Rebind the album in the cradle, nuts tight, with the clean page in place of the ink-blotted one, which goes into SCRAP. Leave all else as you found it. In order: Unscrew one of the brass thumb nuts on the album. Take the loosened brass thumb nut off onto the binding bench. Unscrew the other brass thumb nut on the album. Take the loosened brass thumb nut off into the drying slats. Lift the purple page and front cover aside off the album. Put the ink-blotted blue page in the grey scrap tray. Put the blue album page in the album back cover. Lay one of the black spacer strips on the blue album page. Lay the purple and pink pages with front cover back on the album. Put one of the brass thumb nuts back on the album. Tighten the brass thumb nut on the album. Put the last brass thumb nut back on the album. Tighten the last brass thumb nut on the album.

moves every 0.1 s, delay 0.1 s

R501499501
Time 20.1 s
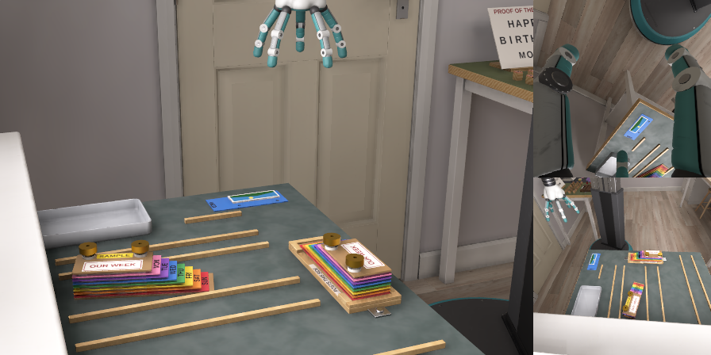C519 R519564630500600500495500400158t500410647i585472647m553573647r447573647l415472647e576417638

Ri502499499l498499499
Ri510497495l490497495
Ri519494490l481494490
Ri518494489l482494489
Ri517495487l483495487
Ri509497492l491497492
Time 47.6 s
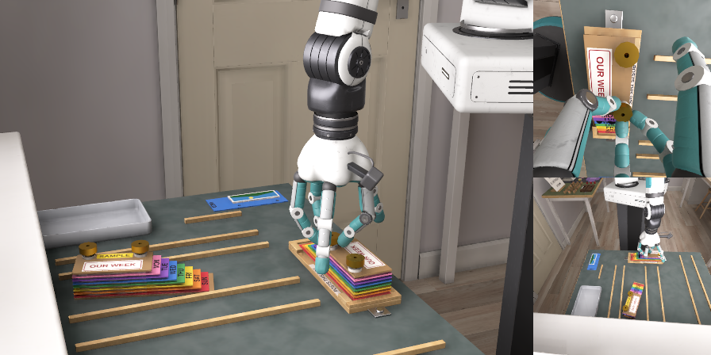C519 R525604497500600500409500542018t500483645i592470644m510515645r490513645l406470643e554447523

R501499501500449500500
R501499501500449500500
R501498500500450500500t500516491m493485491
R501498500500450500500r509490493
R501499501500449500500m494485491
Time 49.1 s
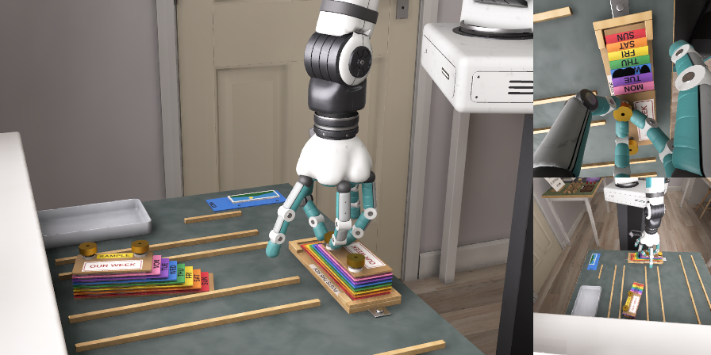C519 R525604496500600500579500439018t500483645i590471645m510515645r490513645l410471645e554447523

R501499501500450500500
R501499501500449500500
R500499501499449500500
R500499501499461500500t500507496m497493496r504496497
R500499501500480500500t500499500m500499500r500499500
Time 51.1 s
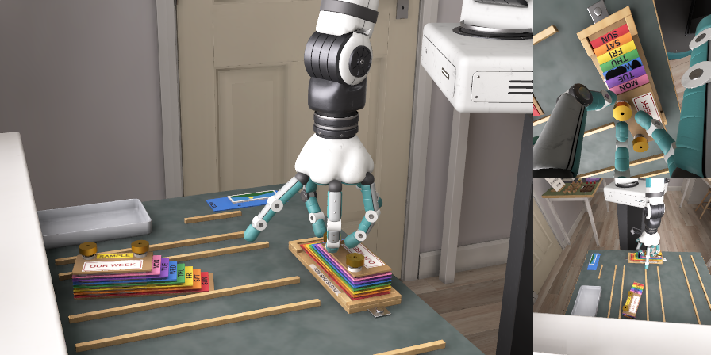C519 R525604497500600500545500411036t500474646i612464630m515521647r485521646l388464629e554447523

R501499501500551500500
R500499500500550500500
R500499500500550500500
R501499501500551500500
R501499501500551500500
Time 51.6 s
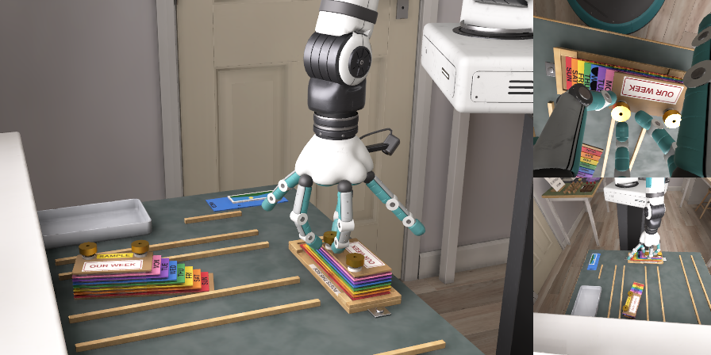C519 R525604497500600501452501413036t500474646i613463629m515521647r485521646l387464629e554447522

R501499501500550500500
R501499501500550501500
R501499501500551501500
R500499501499551500500
R500499501499551500500
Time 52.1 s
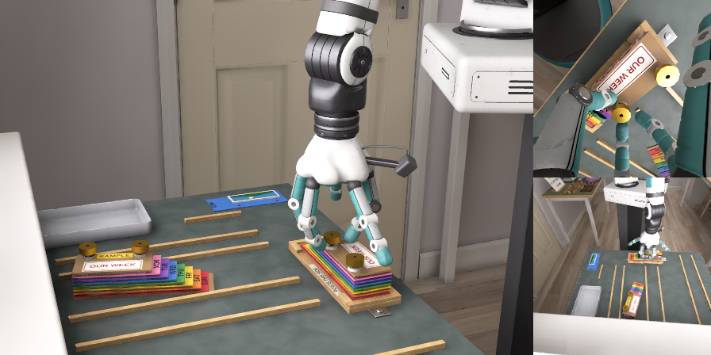C519 R525604497500600501400500491036t500474646i613463629m515521647r485521646l387464629e554447522

R501499501500550500500
R501499501500550500500
R501499501500551500500
R501499501500551500500
R500499501500550500500
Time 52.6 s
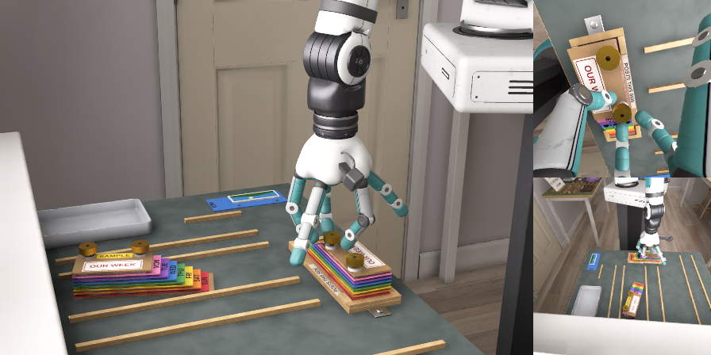C519 R525603497500600500437500578036t500474646i613463629m515521647r485521646l387464629e554447523

R500499501500550500500
R501499501500551500500t500501500m499499500r500499500
R501499500500551501500t500504500m497496500r502497500
R501499500500550501500
R501499501500537500500t500504500m497496500r503497500
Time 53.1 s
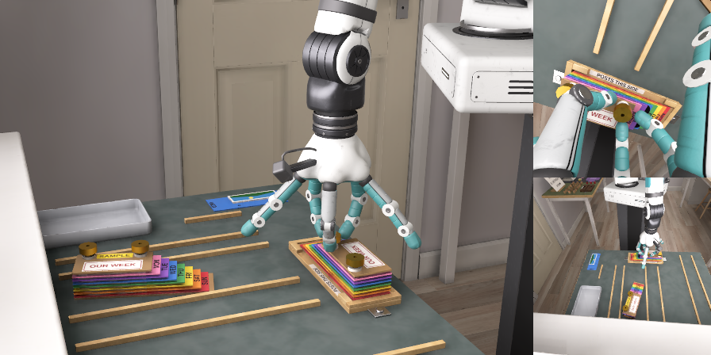C519 R525603497500600500529500596033t500476646i613463629m514520647r485520646l387464629e554447523

R501499501500516500500t500504500m497496500r503496500
R501499501500503500500t500504500
Rt500502499m498497499r501498499
Rt500507495i497501502m495493495r504495496l502500502
R500499501500486500500t500506497i493502506m496494496r503496497l505501505
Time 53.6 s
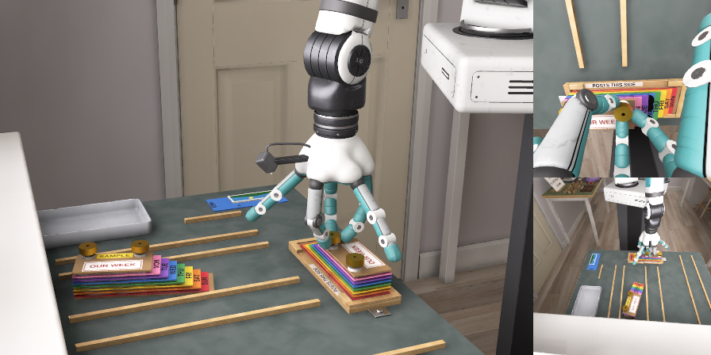C519 R525603497500600500559500581022t500482646i613463629m512516647r488516646l387464629e554446523

R500499501500466500500i494502505l506502505
R501499501500453500500t500509495i494502505m495493495r505494496l506502505
R501499501500450500500t500513492i494502505m492489493r508491494l506502505
R501499501500450500500t500514491i494502505m491488492r508490493l506502505
R501499501499449500500t500516490i494502504m490487491r509489492l506502504
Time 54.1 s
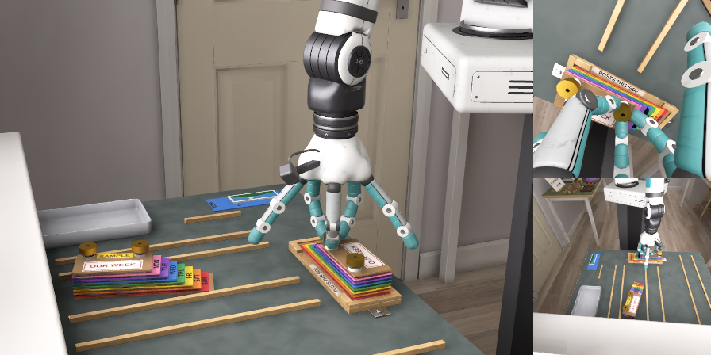C519 R525604497500600500500500600019t500483645i604466636m511515646r489514645l395466635e554447523

R501498501499449500500t500517489i495502504m489485490r510488491l506502504
R500498500500450500500t500517489m489485489r511487491l507502504
R500499500500450500500i497501502l507502504
R501499501500449500500i501500499r511488491l506502503
R501499501500449500500l505502503
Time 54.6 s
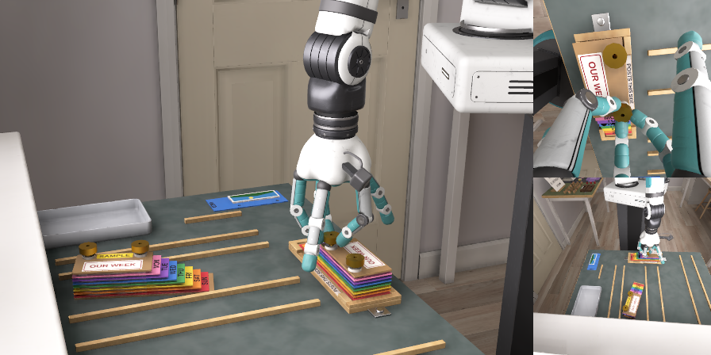C519 R525604497500600500417500556018t500484644i598468641m510514645r489514645l405469642e554447523

R501498501500450500500i499500500l504501502
R501498501500450500500i497501502
R501499501500449500500i496501502
R501499501500449500500i496501502
R501499501500450500500
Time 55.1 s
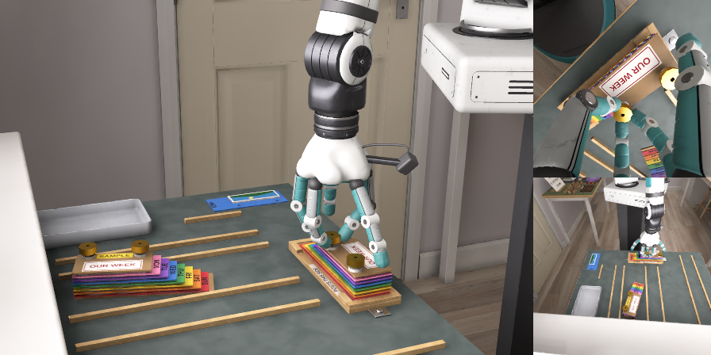C519 R525603497500600500407500463018t500484644i596469642m510514645r490514645l410471645e554447523

R501499500500450500500i497501501
R501499500500449500500
R501499501500449500500i497501501
R501499501500450500500
R501499501500450500500
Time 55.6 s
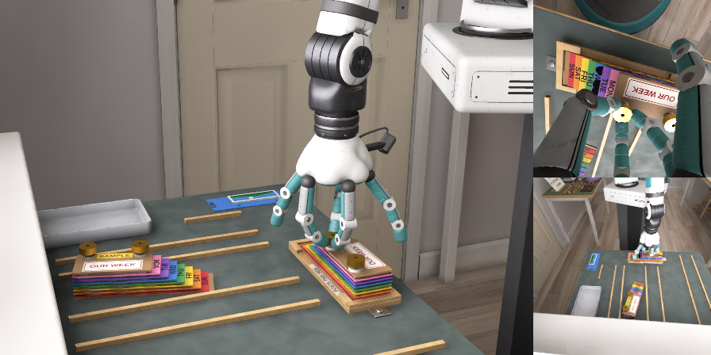C519 R525604497500600500478500402018t500484644i591470644m511514645r490514645l410471645e554447523

R501499501500449500500
R501499501500449500500
R501499501500450500500
R501499501500450500500
R501499501500449500500
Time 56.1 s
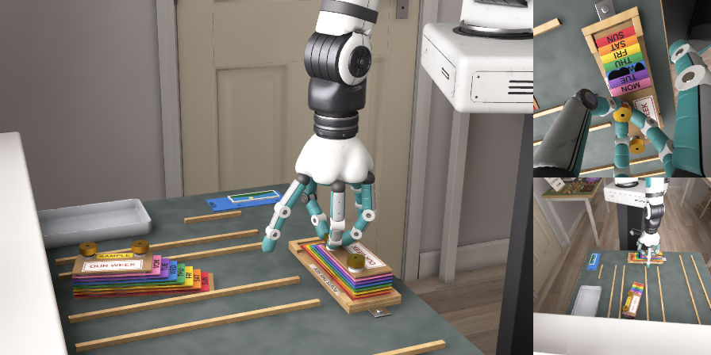C519 R525604497500600500568500427018t500484644i590471645m510514645r490514645l410471645e554447523

R501499501500449500500
R501499501500450500500
R501499501500450500500
R500499502500450500500t500516491m489487491r510489492
R500499502500464500500t500507496m495494496r505495496
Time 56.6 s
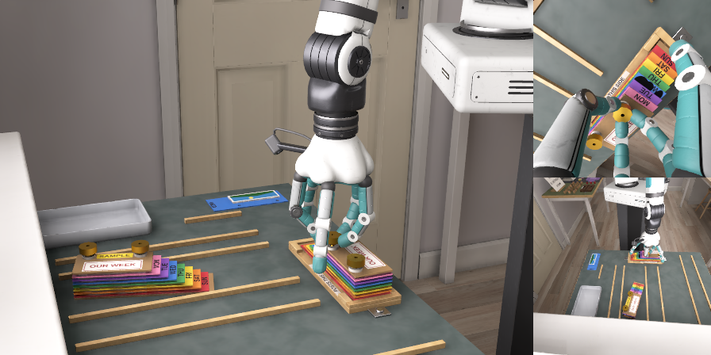C519 R525604496500600500599500515018t500484644i590471645m510514645r489514645l410471645e554447523

R501499501499484500500t500499500m500499500r500500501
R501499500499495500500m501500500r500501500
Rm500501500r500501500
Rt500500499m500501499r500501499
R500499501500501501500t500499499m501501499r499502499
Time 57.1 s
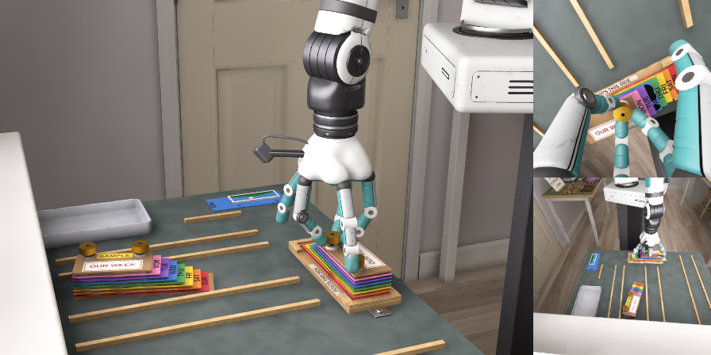C519 R525603497501600500588500547022t500482645i590471645m512516646r488515645l410471645e554447523

R501499501500516501500t500496500m502503500r498503500
R501499501500537500500t500497500m502503500r498503500
R501499501500548500500t500497501i507498497l493498497
R500499501500551500500t500497501i514495492m502502500r499502501l487496492
R501499501500552500500t500497502i515495490m501502501r499502502l484495489
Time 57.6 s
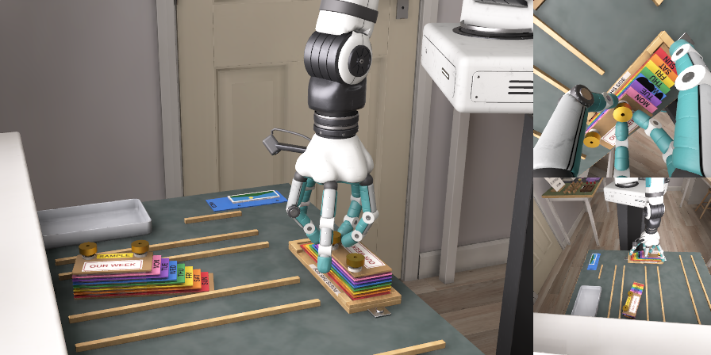C519 R525603497500600500600500503029t500478645i592470644m514519646r486518645l408470644e554446523

R501499501500552500500t500497501i512496491m501502501r499502501l486496489
R501499501500551500500t500498501i510497492l490497492
R500499501500551500500l494498495
R500499500500551500500i504499496l496499497
R501499500500551500500i502499498
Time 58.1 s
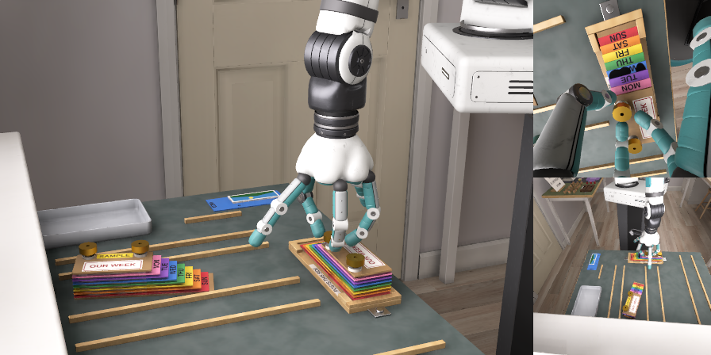C519 R525603497500600500557500418035t500474646i610464631m515521646r485520646l389464631e554446523

R501499501500551500500
R501499501500551500500i501500499
R501499501500551500500
R501499501500551500500
R500499501500552500500
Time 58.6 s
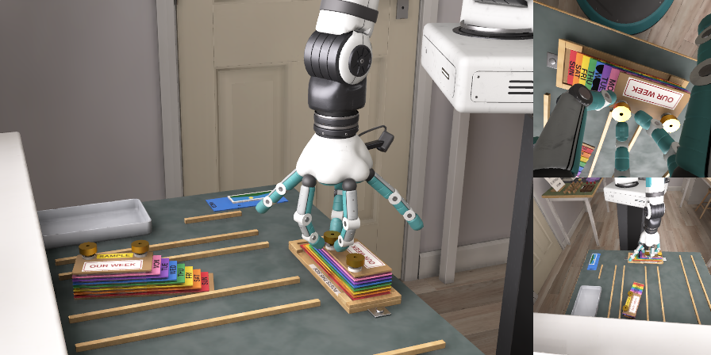C519 R525603497500600500463500407035t500474647i612463629m515521646r485520646l387464629e554446523

R500499501500552500500
R501499501500551500500t500501500m499499500r500500501
R501499501500551500500t500505500m497496500r502497501
R501499501500550500500
R501499501500533500500t500505500m497496500r503495500
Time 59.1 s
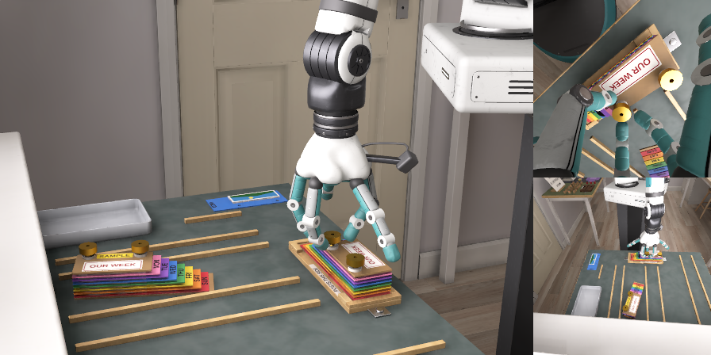C519 R525603497500600500402500480033t500476647i612464629m514520647r485520647l387464629e554446523

R501499501500513500500t500502499m500499499r501498499
Rt500508496i499500501m496494497r505493496l502500501
Rt500502500i501500500m499498500r502498500l500499500
R500500500500498501500t500504498i500500501m498497498r503496498l501500500
R500499500500482501500t500513493i496501504m493491494r508489493l505502504
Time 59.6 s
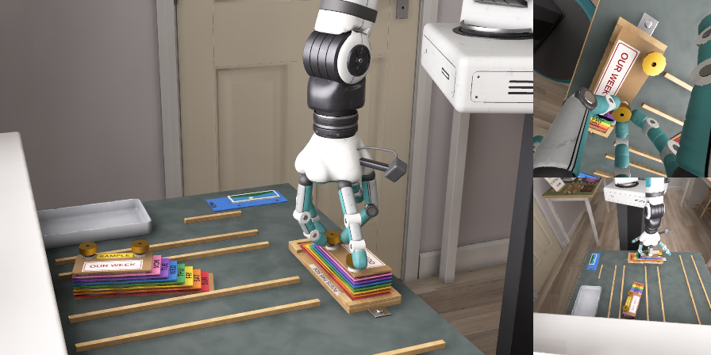C519 R525603497501600500401501511022t500482646i613463629m511515646r488516646l388464630e554446523

R501499501500461500500t500519488i494502505m490486490r511485489l507502506
R501499501500451500500i494502505m491487492l505502505
R501499501500449500500i494502505l503501502
R501499501500448500500i494502505m492488492r510485490l503501502
R500499501500448500500t500518489i494502505l504501503
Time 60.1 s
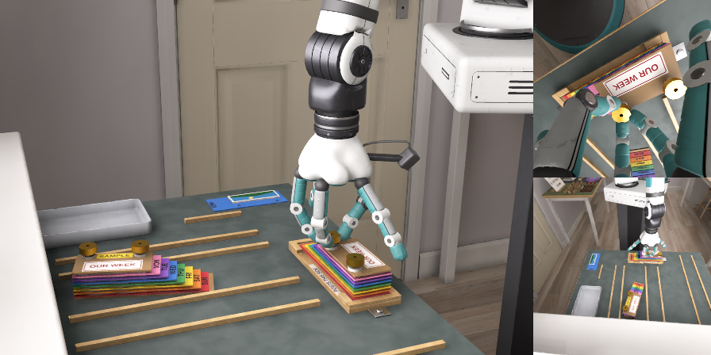C519 R525603497500600501416500445018t500483645i606465635m510514645r490515646l397467638e554446523

R500499501500449500500i494502504l506502504
R500499501500449500500r509485490l504501502
R501499501500449500500
R501499500500449500500i496501502l502501501
R500499500500448500500i495502503l504502502
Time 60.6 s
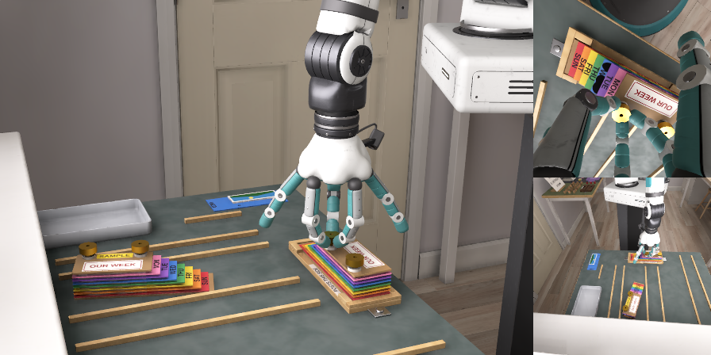C519 R525603497500600500500500400018t500483645i598468641m510513645r490515646l403468642e554446523

R500499501500448500500
R501499501500449500500i496501502r509484490l504501502
R501499501500449500500l504501502
R501499501500449500500
R501499501500449500500i497501501
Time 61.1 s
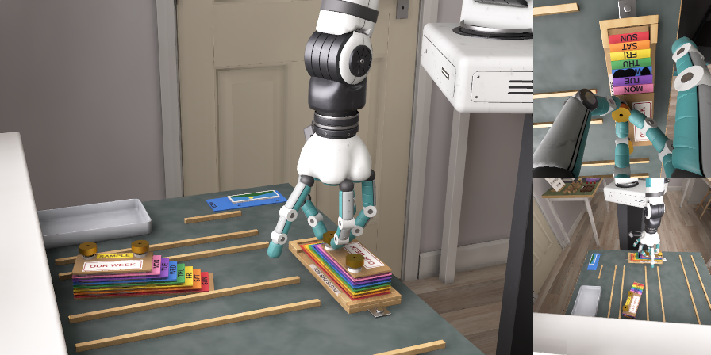C519 R525603497500600500584500445018t500483645i592470644m510513645r490515646l408470644e554446523

R501499501500449500500
R501499501500449500500
R501499500500451500500
R501497500499468500500
R501494501
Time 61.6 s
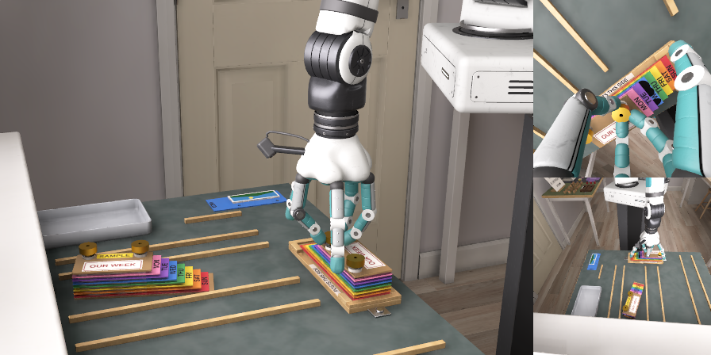C519 R525603497500600500593500538018t500483645i589471645m510513645r490515646l410471645e554446523

R501492501500499500500
R501492501t500513493i499500500m495492495r505487493l502500500
R501495501500500500500t500512494r505488494l501500500
Rm496493496
R500499501i501500500
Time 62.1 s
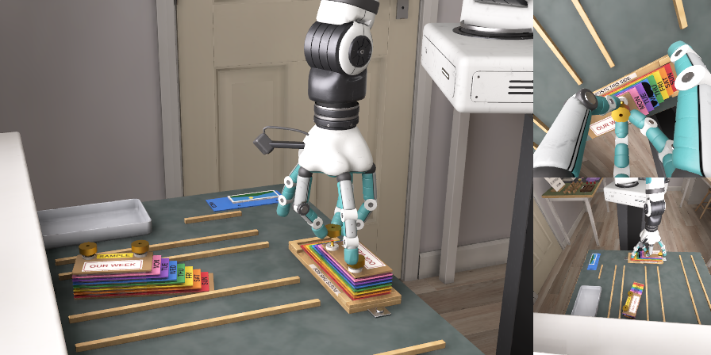C519 R525600497500600500588500547019t500482645i588471645m510513645r489514646l412471645e556445524

hold
Rt500512493r505490494
R501499501t500511494m497494497
R503497499500501500500t500509495m498496498r503491495
R506492495500503500500t500508496m499497498r503492496
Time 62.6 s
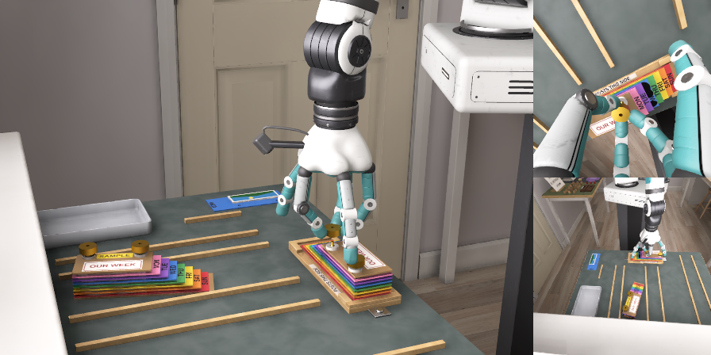C519 R525600497500600500588500547019t500482646i589471645m510513645r489514646l411471645e556445525

R511490489500512500500t500507497m499497499r502493497
R516493483500528500500t500506497
R519496480500539500500m499497499
R520498478500542500500t500507496
R520499478500542500500t500508495m499496498r503493496
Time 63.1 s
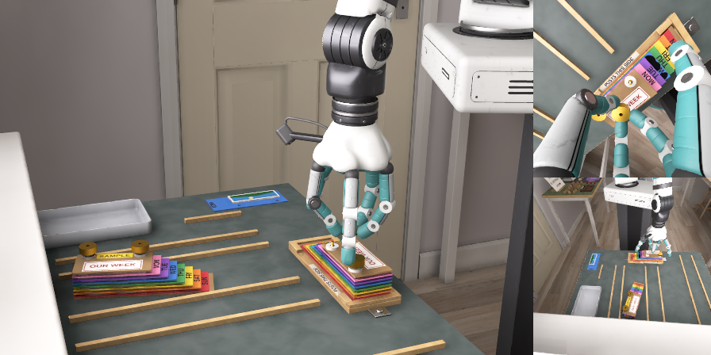C519 R531597489500600500599500511020t500482646i589471645m510514645r488514646l411471645e562443522

R520500478500543500500t500509496m498495498r504492496
R520499478499543500500
R520499479499543500500m498496498r503492496
R520500479500543500500
R520502479500542500500
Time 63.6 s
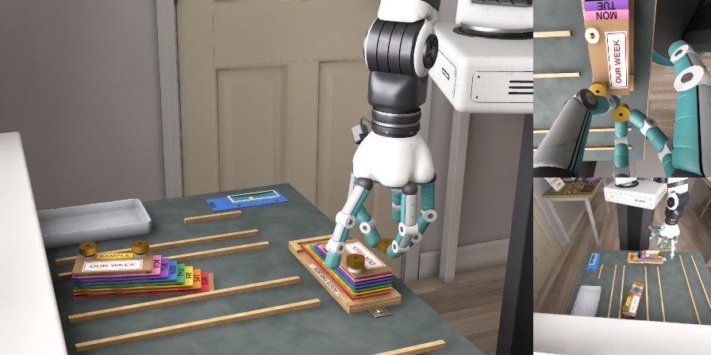C519 R542597477499600500576500435020t500482646i589471645m510514646r488514646l411471645e568444516

R518510480499536500500
R516520483499529499500
R510528489499517499500
R505531496500506500500
R502527500
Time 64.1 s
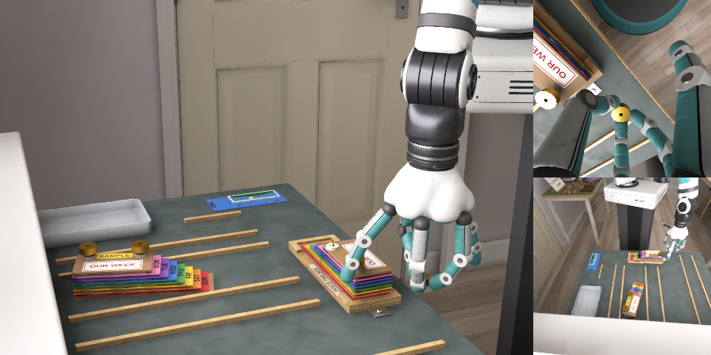C519 R551606466500600500526500403020t500482646i589471645m510514646r488514646l411471645e570451505

R500520501
R500514501499500500500t499507496m500497499r503494497
R500509501t500505497m501499500r502496498
R500504501t500502499m500499500r501498499
Rt500500501m499500500r499500500
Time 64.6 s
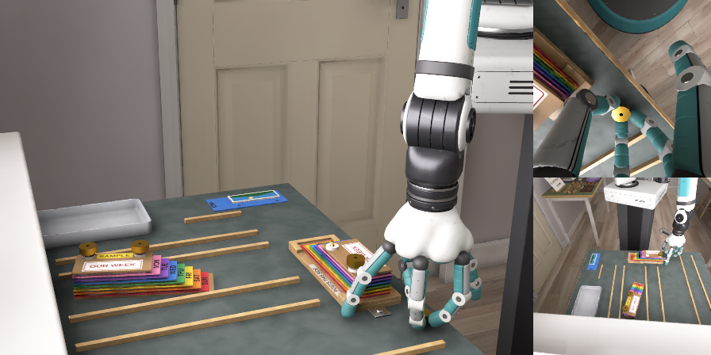C519 R551617466500600500525500403020t500482646i589471645m511514646r488515646l411471645e567458498

Rt500499500m500500499
Rm500501500r499500500
Rt500499500m501501500r499500500
Rt500498500m502502500r498502500
Rt500494500i506498497m504504500r496505500l494498497
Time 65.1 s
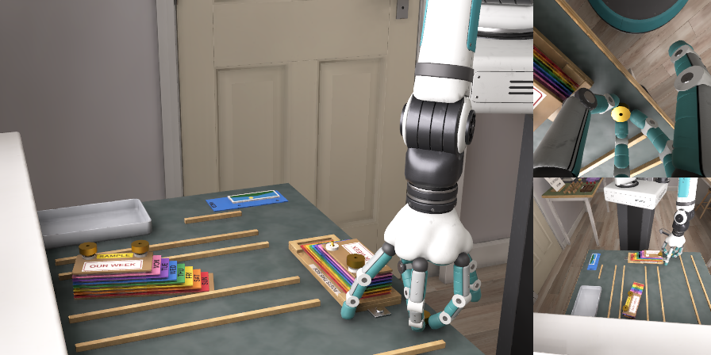C519 R551617466500600500525500403023t500480646i589471645m511515646r488516646l411471645e566459498

Rt500493500i513496493m503505501r496506500l487496493
Rt500496500i513496492m503504501r498504500l487496492
Ri513496491l487496491
R501498501i512496491l489497492
R501496500i509497493
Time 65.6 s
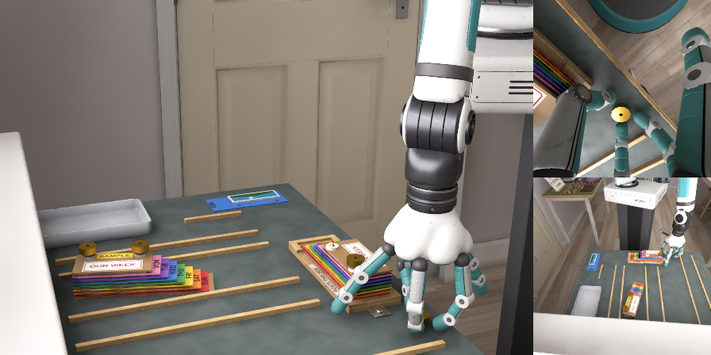C519 R551617466500600500525500403035t500474646i603467637m514520646r484521646l398467637e566459498

R500496500l494498495
R500497501i502499498
hold
hold
R500494501i501500499l499500499
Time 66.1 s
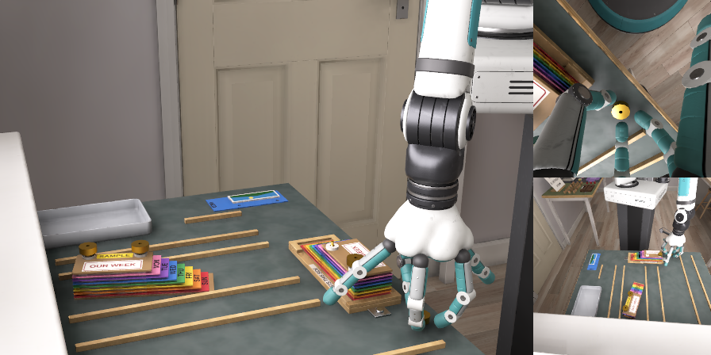C519 R551616466500600500525500403036t500474646i612463630m515521647r484521646l388464630e567458499

R500487501
R501482501500504500500
R501480501500511500500
R500481500500526500500i502499498
R500484501500542500500
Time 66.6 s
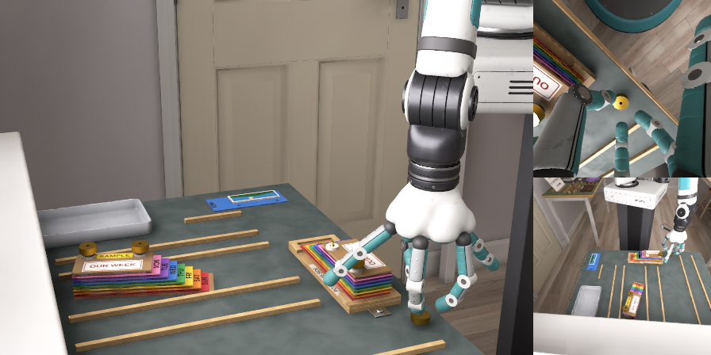C519 R551609466500600500517500401036t500474646i611464631m515521647r484521646l387464629e569453503

R499486502500549500500
R497486503500550500500
R494488505500550500500
R491491506500550500500
R490494508500550500500
